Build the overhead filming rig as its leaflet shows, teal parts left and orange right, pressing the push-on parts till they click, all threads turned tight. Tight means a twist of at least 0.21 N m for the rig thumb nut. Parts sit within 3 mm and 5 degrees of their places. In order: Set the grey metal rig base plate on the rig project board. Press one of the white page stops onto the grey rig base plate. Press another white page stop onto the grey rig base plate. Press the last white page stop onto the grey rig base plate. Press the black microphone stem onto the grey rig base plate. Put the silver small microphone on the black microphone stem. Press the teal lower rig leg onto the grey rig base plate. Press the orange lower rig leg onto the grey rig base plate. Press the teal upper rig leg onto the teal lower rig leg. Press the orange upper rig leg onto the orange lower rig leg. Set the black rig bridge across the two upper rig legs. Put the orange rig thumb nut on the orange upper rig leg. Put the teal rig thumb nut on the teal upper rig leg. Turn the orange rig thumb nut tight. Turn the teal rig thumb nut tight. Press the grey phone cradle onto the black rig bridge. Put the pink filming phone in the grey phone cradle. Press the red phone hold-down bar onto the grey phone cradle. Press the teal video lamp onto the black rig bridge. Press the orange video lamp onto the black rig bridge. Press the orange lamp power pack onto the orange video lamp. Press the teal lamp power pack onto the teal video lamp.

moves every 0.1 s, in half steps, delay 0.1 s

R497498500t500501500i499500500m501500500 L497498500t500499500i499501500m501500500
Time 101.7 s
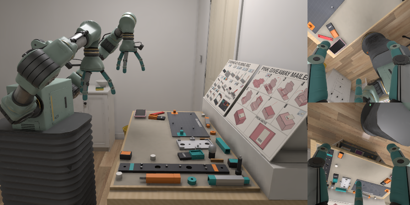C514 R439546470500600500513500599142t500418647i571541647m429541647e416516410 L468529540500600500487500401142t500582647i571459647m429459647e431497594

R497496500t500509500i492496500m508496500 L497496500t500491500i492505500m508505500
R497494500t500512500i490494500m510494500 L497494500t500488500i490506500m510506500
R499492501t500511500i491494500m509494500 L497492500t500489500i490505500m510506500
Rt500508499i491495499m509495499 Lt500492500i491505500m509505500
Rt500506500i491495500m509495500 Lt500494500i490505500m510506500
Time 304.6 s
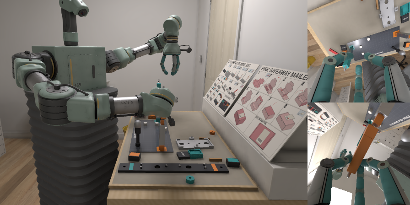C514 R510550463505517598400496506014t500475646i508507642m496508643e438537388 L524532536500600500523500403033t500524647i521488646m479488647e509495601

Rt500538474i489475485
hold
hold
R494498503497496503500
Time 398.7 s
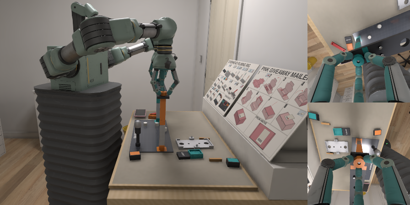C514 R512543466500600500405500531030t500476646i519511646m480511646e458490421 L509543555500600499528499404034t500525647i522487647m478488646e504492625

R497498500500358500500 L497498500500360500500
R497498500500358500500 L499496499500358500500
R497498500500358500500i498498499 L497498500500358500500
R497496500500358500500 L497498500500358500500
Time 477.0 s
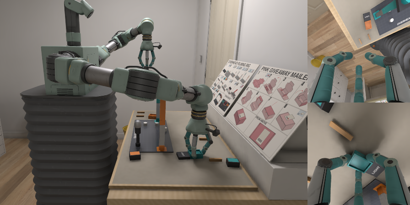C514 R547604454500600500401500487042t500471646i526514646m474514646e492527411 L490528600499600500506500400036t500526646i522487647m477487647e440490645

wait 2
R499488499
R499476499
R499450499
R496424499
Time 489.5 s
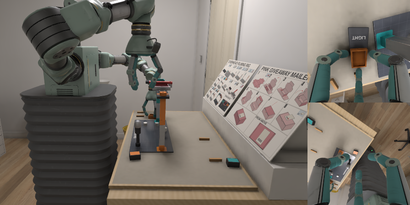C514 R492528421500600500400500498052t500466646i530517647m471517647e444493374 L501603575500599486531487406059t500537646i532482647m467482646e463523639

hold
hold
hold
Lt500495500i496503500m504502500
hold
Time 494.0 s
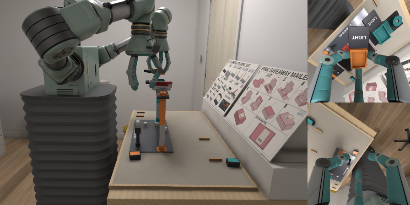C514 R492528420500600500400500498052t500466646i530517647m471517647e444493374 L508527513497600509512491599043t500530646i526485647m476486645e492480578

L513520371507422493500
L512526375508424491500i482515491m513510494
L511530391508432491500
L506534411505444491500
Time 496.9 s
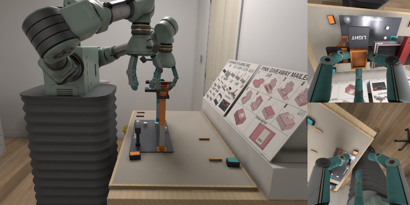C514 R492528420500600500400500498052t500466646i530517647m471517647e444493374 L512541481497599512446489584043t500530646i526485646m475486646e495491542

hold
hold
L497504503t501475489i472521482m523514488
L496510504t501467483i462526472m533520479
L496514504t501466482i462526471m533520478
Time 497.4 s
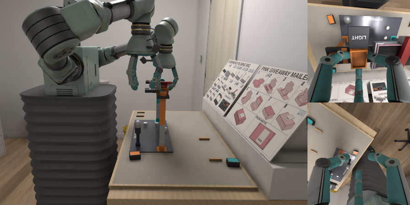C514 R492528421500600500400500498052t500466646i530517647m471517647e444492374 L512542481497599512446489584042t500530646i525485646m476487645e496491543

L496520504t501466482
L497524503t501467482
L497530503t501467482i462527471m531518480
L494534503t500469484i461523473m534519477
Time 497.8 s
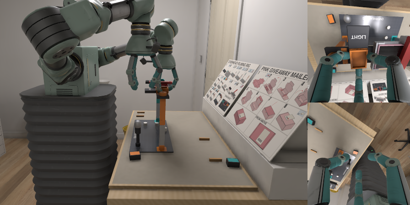C514 R491528421500600500400500498052t500466646i530517647m471517647e445492374 L512543481498599511446490584040t500529645i525485645m477488644e496492543

L494538503
L494538503
L496536502
L496528502
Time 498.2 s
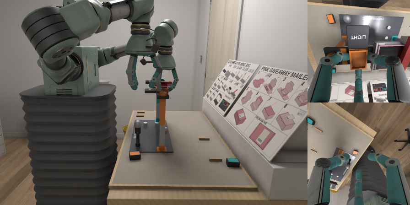C514 R491528421500600500400500498052t500466646i530517647m471517647e445493374 L512544481498599511446490584039t500528644i523483645m478487644e496493543

L496518502
L496508502501500501500
L496500502
L493500502
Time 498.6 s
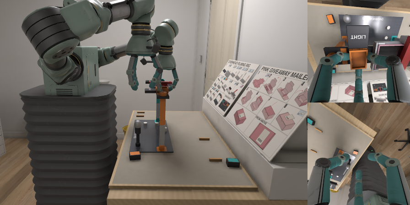C514 R492528421500600500400500498052t500466646i530517647m471517647e445493374 L512543481497599511446489584039t500528644i523482645m478487644e496493543

L493500502
hold
Li465526474
hold
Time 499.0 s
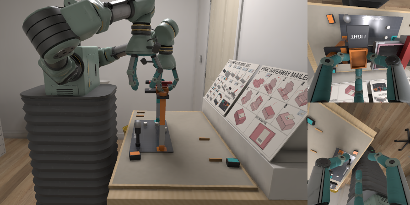C514 R492528421500600500400500498052t500466646i530517647m471517647e444493374 L512543481498599511446489584038t500528645i522482645m479487643e496492543

hold
R495510509t500502500i497498499m503498499 L493500502t500483493i481515490m518510491
R494528516500498500500t500508498i489494497m510494497 L494500503500500500500t500499500i499500500m501500500
R488558527500496500500t500503500i495497499m505497499 L496498502t500501500i501499500m499500500
R486582539500492500500t500498501i502501501m498501501 L497498503t500502500i502499500m499499500
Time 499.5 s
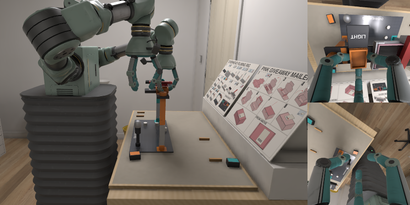C514 R491530421500600500400500498046t500469646i527515646m474515646e445493374 L512543481498599511446489584040t500529645i522481645m478487644e496492543

R484604550500490500500
R484618556500490500500 L497496503
R481624559501490499500t500499500 L497488503
R480626560501490499500e536542508 L496476504m501501500
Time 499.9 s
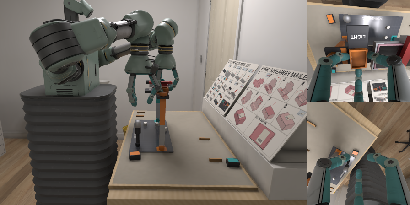C514 R490546428500600500400500493048t500467647i528516646m472516646e448500373 L512543481498599511446489584045t500531645i525480646m476485644e496492543

R480626560501490499500e541546511 L492460517
R480626560501488499500e549546518 L487446537m500501500
R480626560500488500500 L482444573499500499500t500499500
R480624560500488500500 L479450606m499499500
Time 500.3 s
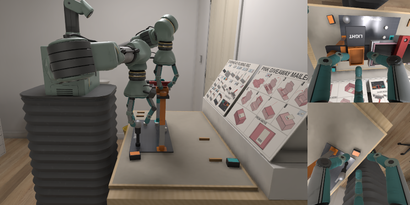C514 R487567437500600500401500487049t500467647i528516647m472516647e455507375 L512538483498599511446489584045t500531645i525479646m477486644e495488545

R481616553500490500500 L473460633496500499500t500501500i503502500m496498501
R485604543 L471466647t500503501i504502501m495497502
R487578529501496499500 L466472651494500500500i504502501
R492552517 L465478653t500502501m497498502e482506649
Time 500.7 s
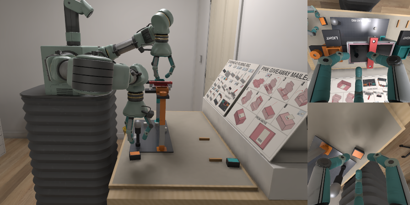C514 R485587446500600500402500481049t500467647i528516647m472516647e465517380 L508531502499600509446492584047t500532645i527482646m474485645e495484565

R493526507 L465484653497500500500m498499501
R497510503 L464490654497500500500i501500500
L465494656497500500500t500501500
L467498657497500500500
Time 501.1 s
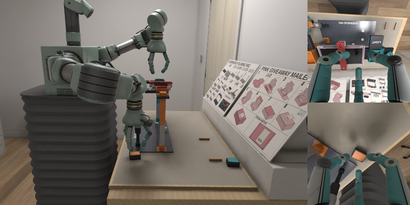C514 R484594448500600500402500480049t500467647i528516647m472516647e466521381 L503528527499600507447494584052t500534646i529483646m471483646e492485590

L467498657497500500500
L465498656497500500500
L465498656496500499500
L467498654
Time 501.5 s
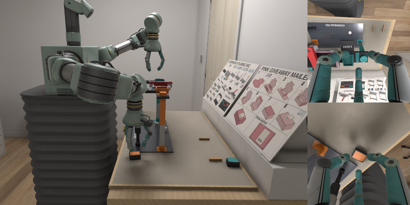C514 R484594448500600500402500480049t500467647i528516647m472516647e466521381 L499528552500600504446496584053t500534646i529482647m471483646e480488615

L467498654497500500500
L465498653497500500500
L468500647497500500500
L469500637497500500500
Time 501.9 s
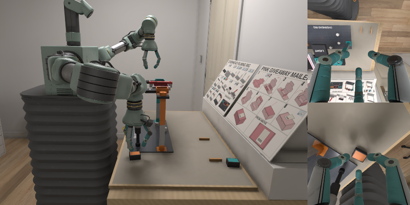C514 R484594448500600500402500480049t500467647i528516647m472516647e466521381 L494528578500600502447498585053t500535646i529482646m471483646e461491635

L476498609
L480498577499500499500
L489498541
hold
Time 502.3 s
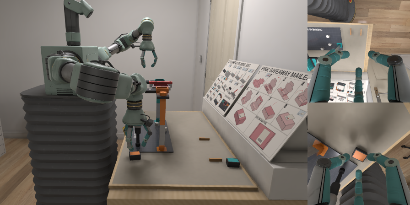C514 R484594448501600500402501480049t500467647i528516647m472516647e466521381 L490528598500600500447500585053t500535646i529482646m471483646e445495645

hold
hold
hold
hold
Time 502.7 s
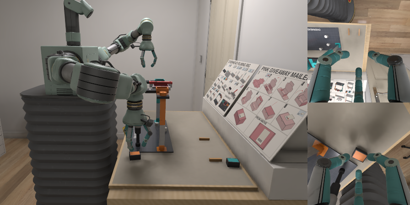C514 R484594448500600500402500480049t500467647i528516647m472516647e466521381 L490528600500600500447500584053t500535646i529482646m471483646e443496646

hold
hold
L497496497
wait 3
R497504500500498500500
R499510499
R499520499
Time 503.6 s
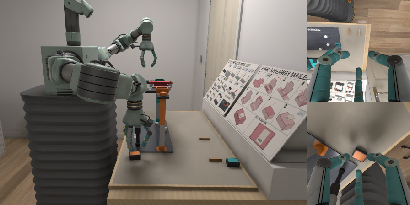C514 R484594448500600500402500480049t500467647i528516647m472516647e466521381 L489528600500600500447500584053t500535646i529482646m471483646e443496646

R498528496500496500500
R497536497
R497536497
R497530500
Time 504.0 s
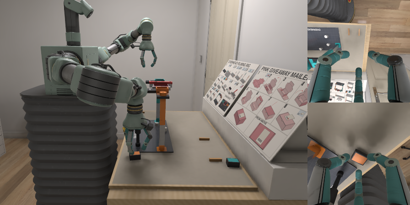C514 R484598448500600500402500479049t500467647i528516647m472516647e467523382 L489528600500600500447500584053t500535646i529482646m471483646e443496646

R499522499
hold
hold
R497500500
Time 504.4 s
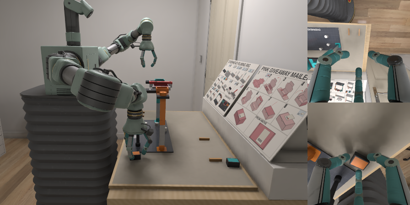C514 R484603448500600500402500478049t500467647i528516647m472516647e467526382 L489528600500600500447500584053t500535646i529482646m471483646e443496646

hold
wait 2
Rt500505500i496498500m504497500
hold
Rt500505500i496498500m504497500
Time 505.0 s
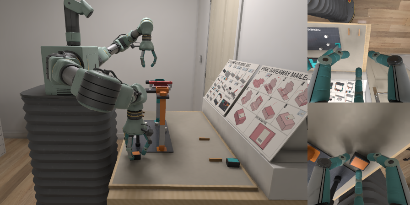C514 R484603448500600500402500478048t500468647i528516647m472516647e467526382 L489528600500600500447500584053t500535646i529482646m471483646e443496646

Rt500505500i496498500m505498500
Rt500505500i496498500m505498500
Rt500505500i496498500m505498500
Rt500502499i497498499m503498499
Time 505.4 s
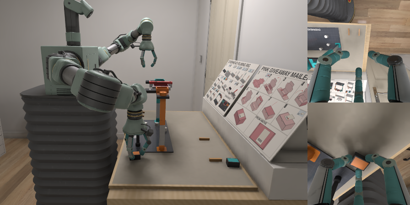C514 R484603448500600500402500478037t500474647i523514647m477513647e467526382 L489528600500600500446500584053t500535646i529482646m471483646e443496646

Rt500507497i490494496m509494496
Rt500512494i484491492m515491492
Rt500513495i483490492m516490492
Rt500512495m516491492
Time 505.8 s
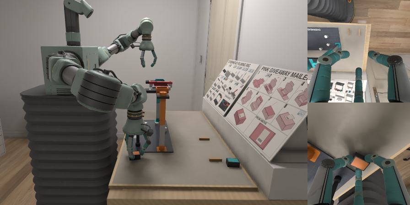C514 R484603448500600500402500478033t500476646i522513646m479512646e467526382 L489528600500600500447500584053t500535646i529482646m471483646e443496646

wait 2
R499490499
R499478499
R500454503e504470501
R502430504500502500500e506454500
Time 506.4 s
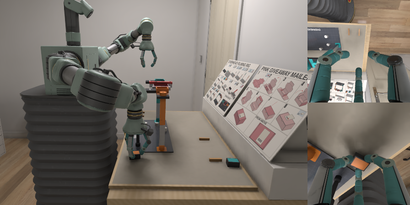C514 R484602448500600500402500478033t500476646i522512646m479512646e467526382 L489528600500600500447500584053t500535646i529482646m471483646e443496646

R505402510500504500500
R508380512
R512364516501506501500
R513356518500506503500
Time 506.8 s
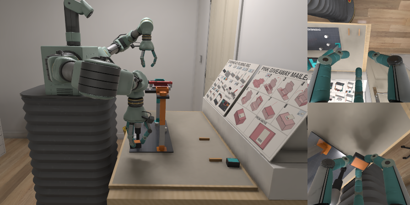C514 R485588449501600500402501480033t500476646i522512646m479512646e467517382 L489528600500600500447500584053t500535646i529482646m471483646e443496646

R513352518500508503500
R512352519
R512352519500506500500
R512352519500506500500
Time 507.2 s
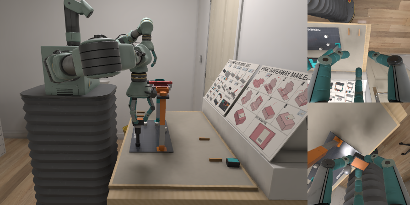C514 R488565452500600500401500483033t500476646i522512646m479512646e468505384 L489528600500600500447500584053t500535646i529482646m471483646e443496646

R514350521500508500500
R514352521501508501500e499412537
R519360526501508501500
R525376534
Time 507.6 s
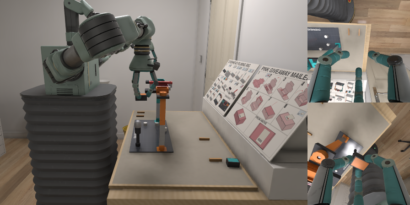C514 R490541455500600500401500487033t500476646i522512646m479512646e468491389 L489528600500600500447500584053t500535646i529482646m471483646e443496646

R540406554499506501500
R557440574499506501500
R572480591499508501500 L499498499
R579510597500508500500i484492492m516493492
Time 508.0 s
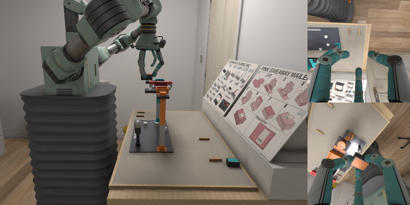C514 R497524463499600501400499491033t500476646i522512646m479512646e472479399 L489528600500600500446500584053t500535646i529482646m471483646e443496646

R571534588
R557544571501504499500
R534542545
R517532523501502499500
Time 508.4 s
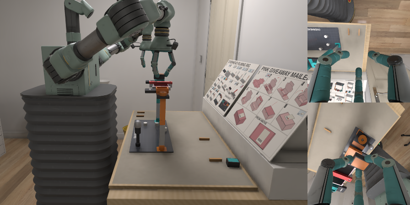C514 R509527478498600500400498494032t500476646i522512646m479512646e483480414 L490528600500600500447500585053t500535646i529482646m471483646e443496646

R505518507
R499508501
hold
hold
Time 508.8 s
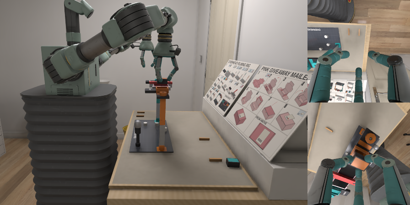C514 R512532481498600501400498495032t500476646i522512646m479512646e486482416 L489528600500600500447500585053t500535646i529482646m471483646e443496646

hold
hold
hold
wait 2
R497498494
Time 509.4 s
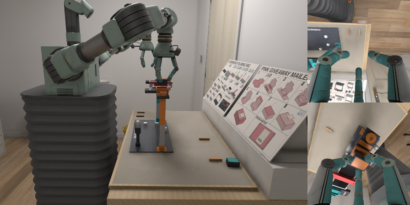C514 R512532482498600501400498495032t500476646i522512646m479512646e486482416 L489528600500600500446500584053t500535646i529482646m471483646e443496646

hold
hold
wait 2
R497504497
R497510497500502497500
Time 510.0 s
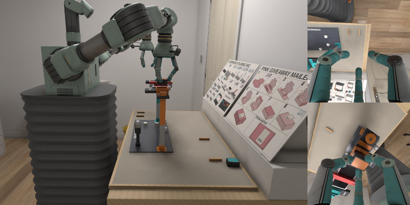C514 R512532481498600501400498495032t500476646i522512646m479512646e486482416 L489528600500600500447500584053t500535646i529482646m471483646e443496646

R496514496
R497516497
R497516497
R498514496
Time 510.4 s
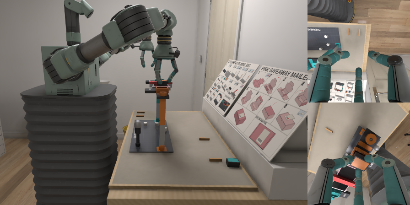C514 R511534481499600500400499496032t500476646i522512646m479512646e486484415 L489528600500600500447500584053t500535646i529482646m471483646e443496646

R498512496
R497510497
hold
hold
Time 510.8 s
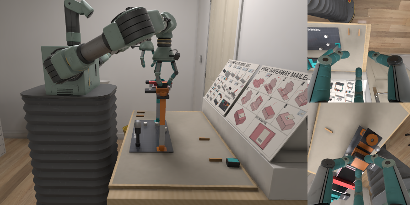C514 R512537481500600501400500496032t500476646i521512646m479512646e487485415 L489528600500600500446500584053t500535646i529482646m471483646e443496646

hold
hold
hold
R496510496t500520490i474487485m527487485
R496518496t500531482i462480472m538480472
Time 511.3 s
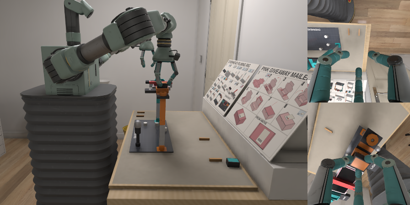C514 R512537481500600501400500496032t500476646i521512645m479512645e487485415 L489528600500600500447500584053t500535646i529482646m471483646e443496646

R497524494t500533480i460479468m540479468
R496528496m540479468
R496532496t500531481i461479470
R496536496i462478470m539478469
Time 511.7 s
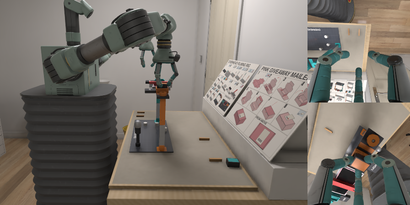C514 R512538481500600501400500496030t500478645i520512644m479511644e487486415 L489528600500600500447500584053t500535646i529482646m471483646e443496646

R496540496
R496542496
R496542496
hold
